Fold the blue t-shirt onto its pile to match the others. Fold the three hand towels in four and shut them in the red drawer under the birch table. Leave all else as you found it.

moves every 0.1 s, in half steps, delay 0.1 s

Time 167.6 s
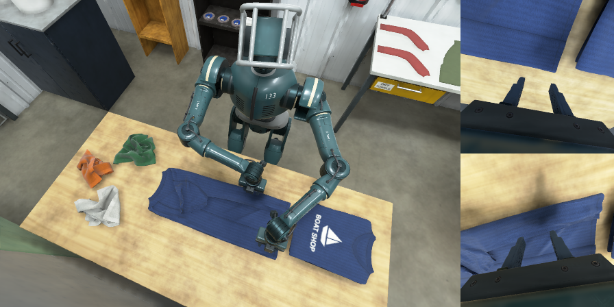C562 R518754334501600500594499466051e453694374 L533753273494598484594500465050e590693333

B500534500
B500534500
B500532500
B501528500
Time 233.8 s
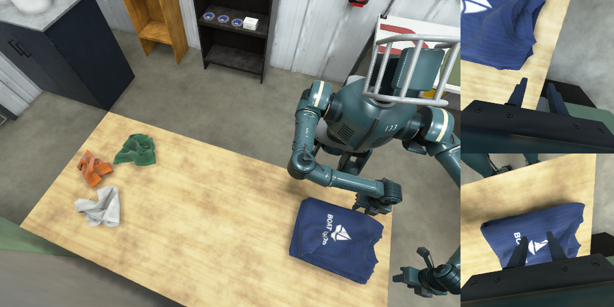C562 R626740309500600499594500465038e557685335 L651744243497600494594501465040e709693296

R428488533
R424490535
R419492538
R413494541
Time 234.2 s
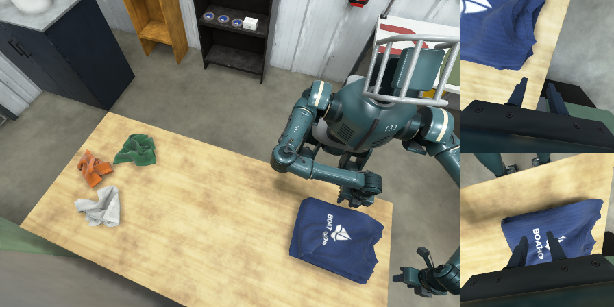C562 R611738316500600499594500465038e542683341 L651744243497600494594501465040e709693296

R409494541
R403494544
R402496546
R407498544
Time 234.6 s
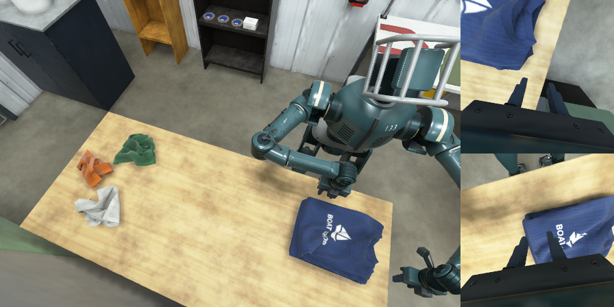C562 R591736325500600498594499465038e525683354 L651744243497600494594501465040e709693296

R417500538
R436500529
R454500521
R475500512502502502500
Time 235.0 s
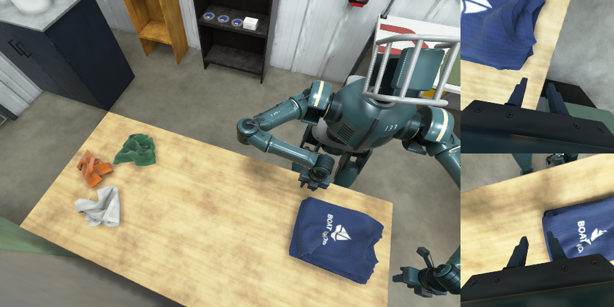C562 R575736333500600499594500465038e512685371 L651744243497600494594501465040e709693296

hold
R500500500502500500500
hold
hold
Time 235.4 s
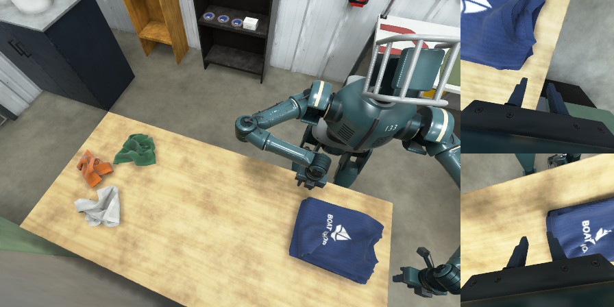C562 R573736334500600500594500465038e510685374 L651744243497600494594501465040e709693296

R507502493 L492500503
R514504486 L483502507
R523508480 L471502510
R531512475500500500497 L464504513500502498500
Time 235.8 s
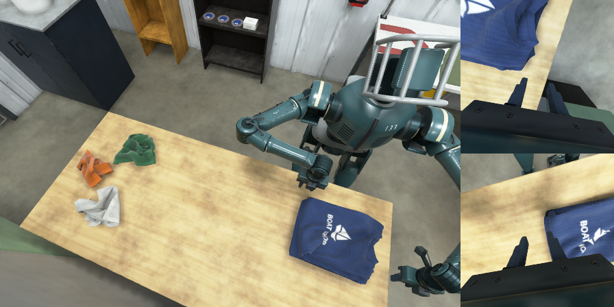C562 R575737332500600500593500464038e511685372 L649744244497600494594501465040e708693295

R538516470e530500453 L458506516
R540520466e532502453 L454510519
R540524468e530508457 L454510519
R536528471500500500497e529514462 L458514516
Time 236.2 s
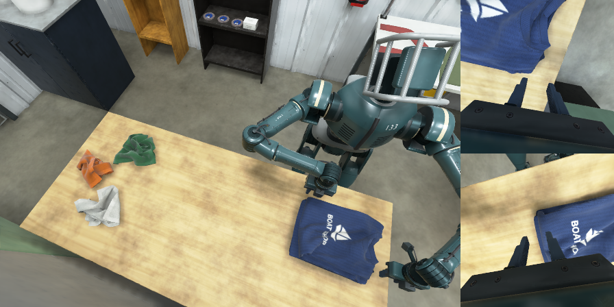C562 R583740325500600500594500465035e517685363 L640745247498600494593500464040e703693294

R535528473 L460514516
R533530475 L464516513
R531532479 L465520513
R530532482 L469522512
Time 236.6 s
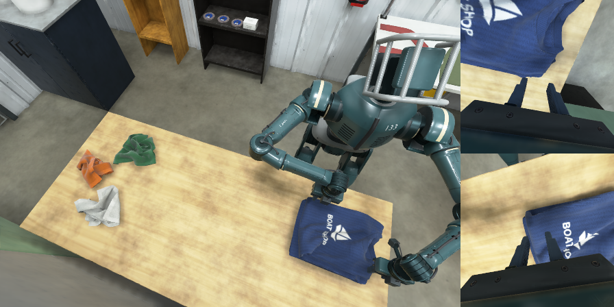C562 R590747320500600500593501464032e523689355 L631748250498600494593500464040e697695293

R526534486 L473524510
R525538488 L475528510
R521542489 L477536511
R521546491 L479544511
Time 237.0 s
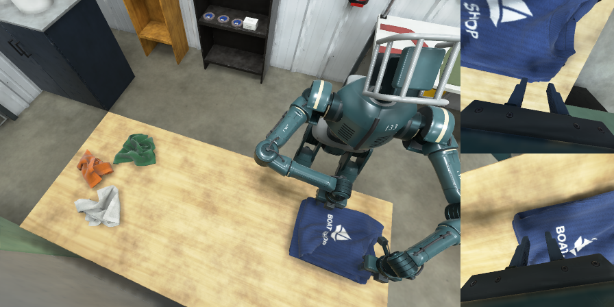C562 R596754317500600500593501464032e528693351 L626754253498600494593500464040e692698293

R517544492 L483546507
R513542494 L487544506
R510530497 L491534505
R506522499 L495524505
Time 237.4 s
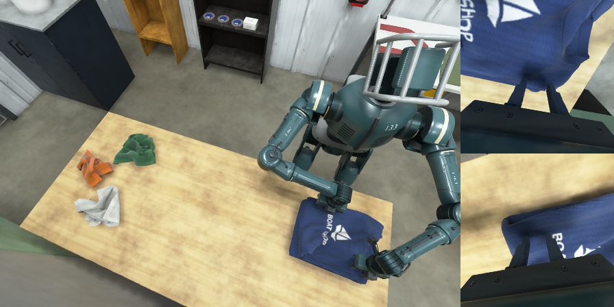C562 R599764315500600500593500464032e532698348 L622763254498600494593500464040e689703294

L498512500
R500504500
hold
hold
hold
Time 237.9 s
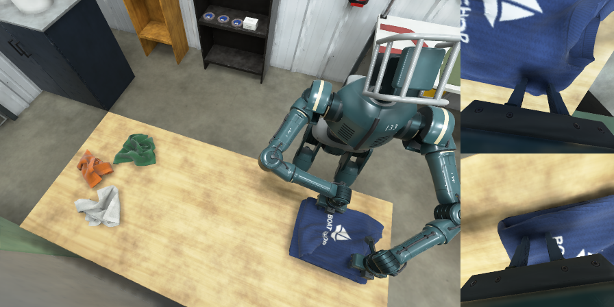C562 R599766315500600500593500464032e533700348 L622766254498600494593500464040e688704294

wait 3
L500502500
R500502500
hold
hold
L500502502
R500502500
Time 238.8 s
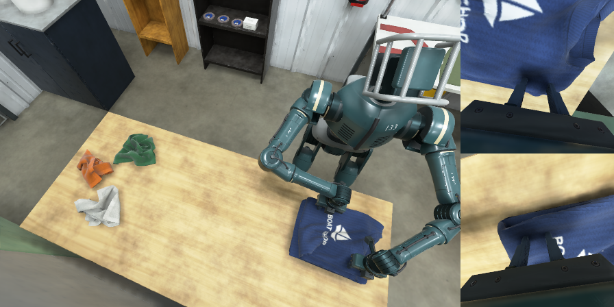C562 R599766315500600500593500464032e533700348 L622766254498600494593500464040e688704294

L500502500
hold
hold
R500502500 L500502500
hold
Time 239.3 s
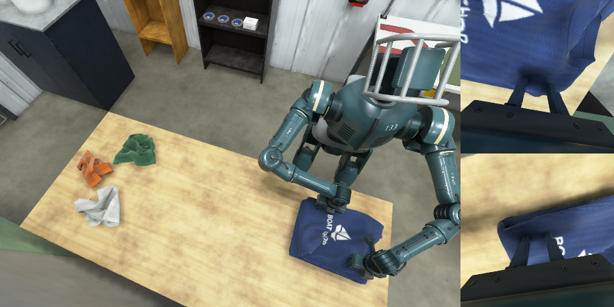C562 R599766315500600500593500464032e533700348 L622766254498600494593500464040e688705294

hold
R500500500500500500497
R500500500500500500508
hold
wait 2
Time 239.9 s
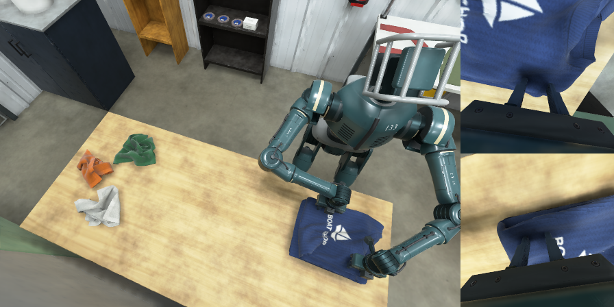C562 R599766315500600500593500464030e533700348 L622767254498600494593500464040e688705294

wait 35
L500502500
R500502500
L500502500
R500502500 L500502500
R500502500
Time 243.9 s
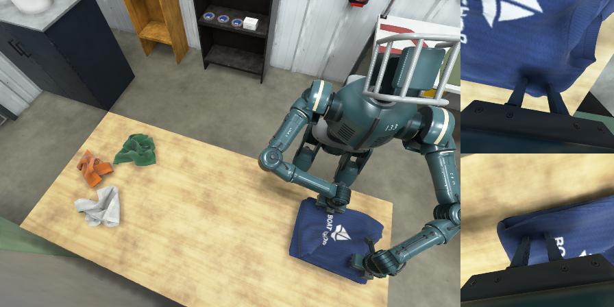C562 R599767315500600500593500464030e533700348 L622767254498600494593500464040e688705294

L500502500
R500502500 L500502500
R500502500 L500502500
L500502500
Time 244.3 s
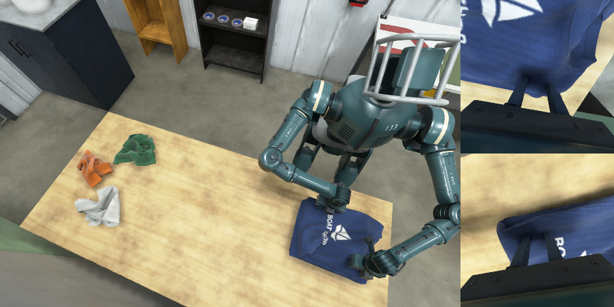C562 R599767315500600500593500464030e533700348 L622767254498600494593500464040e688705294

R500502500 L500502500
L500502500
R500502500 L500502500
R500502500
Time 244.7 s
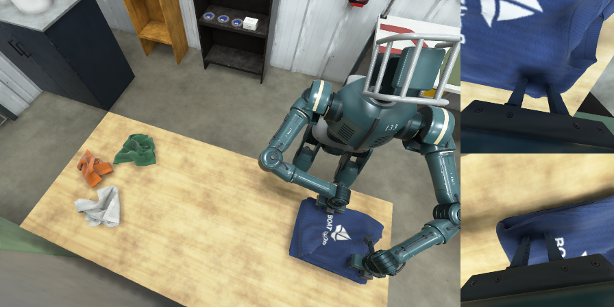C562 R599767315500600500593500464030e533700348 L622768254498600494593500464040e688705294

L500502500
R500502500
L500502500
R500502500 L500502500
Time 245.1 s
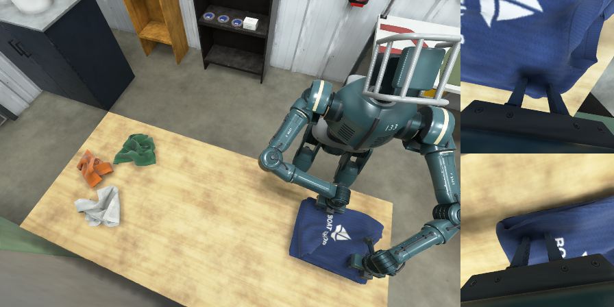C562 R599768315500600500593500464030e533701348 L622768254498600494593500464040e688705294

R500502500
L500502500
R500502500
L500502500
R500502500
R500502500 L500502500
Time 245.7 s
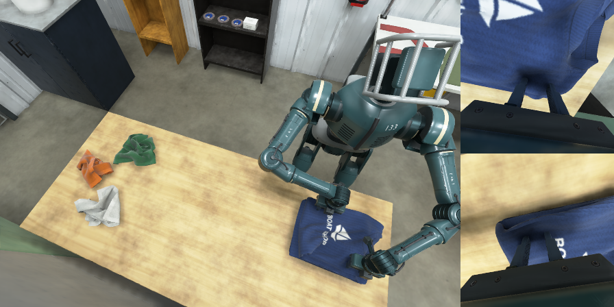C562 R599768315500600500593500464030e533701348 L622769254498600494593500464040e688706295

hold
R500502500 L500502500
L500502500
R500502500
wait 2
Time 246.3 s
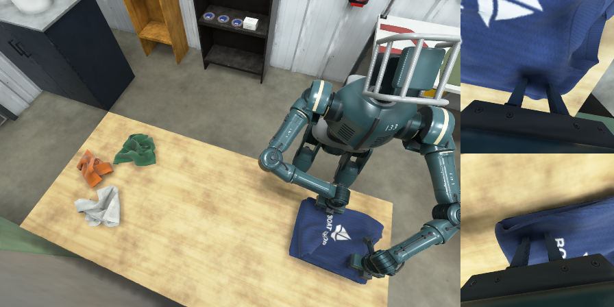C562 R599769315500600500593500464030e533701348 L622769254498600494593500464040e688706295

hold
hold
L500502498
R494502503 L497502496
R492502503 L497502494
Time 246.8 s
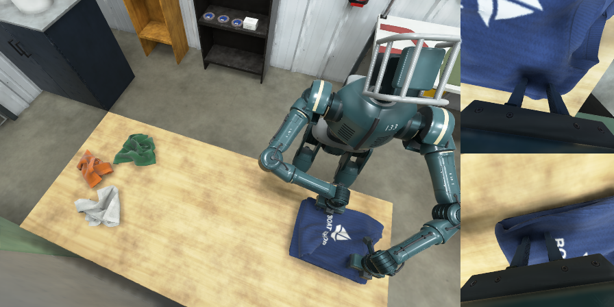C562 R599769315500600500593500464030e533701348 L622769254498600494593500464040e688706295

R490500503 L497502494
R490500503 L497502494
R490500503 L497502494
R490500503 L499502494
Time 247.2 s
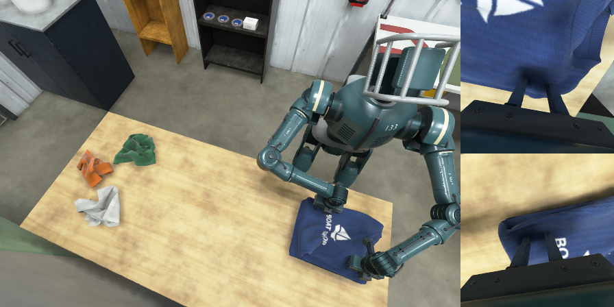C562 R597769316500600500593500464030e532701349 L621770253498600494593500464040e687706295

R490500503 L499502494
R490502503 L497500494
R492502503 L497500494
R492502503 L497502494
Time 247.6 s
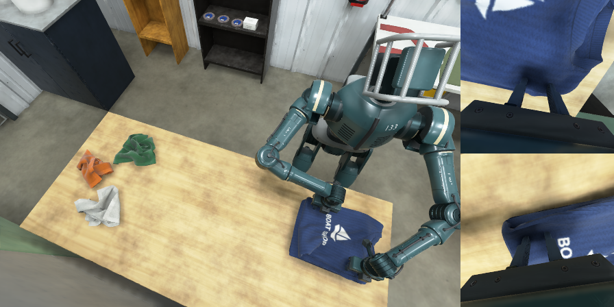C562 R595769317500600500593500464030e530701350 L621770252498600494593500464040e686706295

R490502503 L497502494
R490502503 L497502494
R490500503 L497502494
R490500503 L499502494
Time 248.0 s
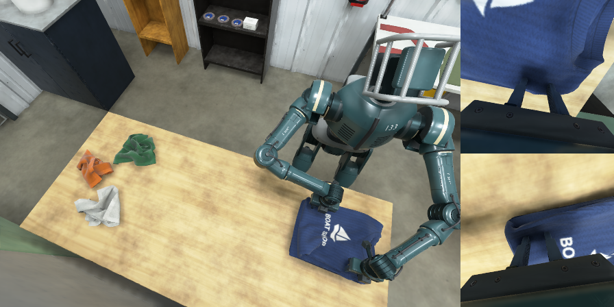C562 R594769317500600500593500464030e529701352 L620770251498600494593500464040e684706295

R490500501 L499502494
R492502501 L497500494
R492502503 L497500494
R492500503
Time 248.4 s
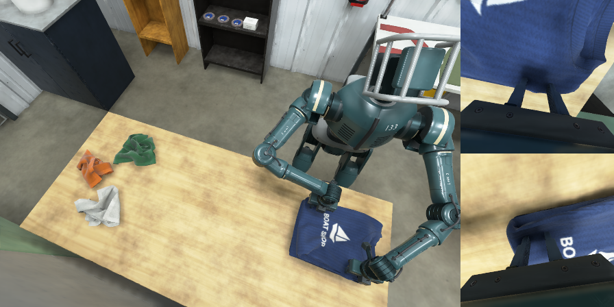C562 R592769318500600500593500464030e527701353 L620770250498600494593500464040e683706295

L500502498
R498500500
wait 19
L500502500
L500504500
hold
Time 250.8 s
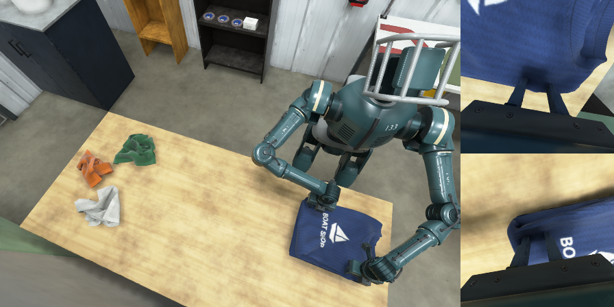C562 R591769318500600500593500464030e527701353 L620771249498600494593500464040e683706295

hold
hold
L500504500
hold
hold
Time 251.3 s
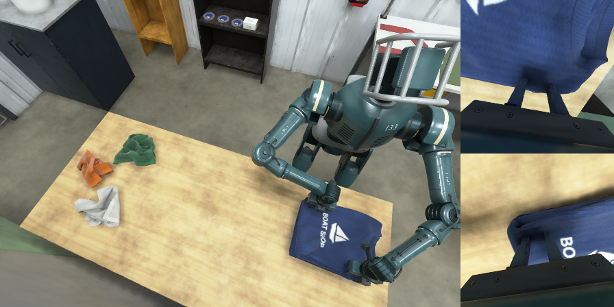C562 R591769318500600500593500464030e527701353 L620771249498600494593500464040e683707295

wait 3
L500504498
hold
hold
L500502500
hold
hold
R500490500
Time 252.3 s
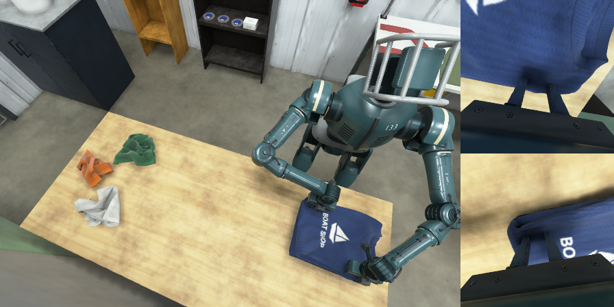C562 R591769318500600500593500464030e527701353 L620771249498600494593500464040e682707295

R500476500
R500460498
R499452496500498500500 L500504500
R497450492498498500500
